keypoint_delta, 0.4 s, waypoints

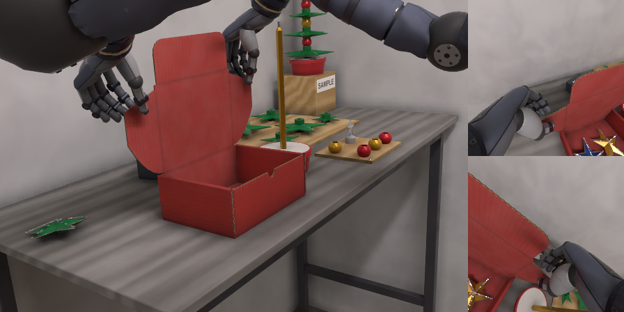R 5 140 1034, 0 100 0, -80 0 60, 18, tips 15 30 125, 21 64 126, 4 63 126, -12 64 122, -28 66 109. L -165 143 810, 30 87 40, 79 1 -61, 17, tips 15 -31 125, 21 -63 125, 4 -63 126, -12 -64 122, -28 -66 109. Base. Camera 1148, -2 28 96, 100 6 0

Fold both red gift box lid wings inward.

R500508500496499503503499498t500500500i500500499m500500500r500500500l500500500 L502507503505499498497499503t500500500i500500501m500500500r500500500l500500500 B500500500
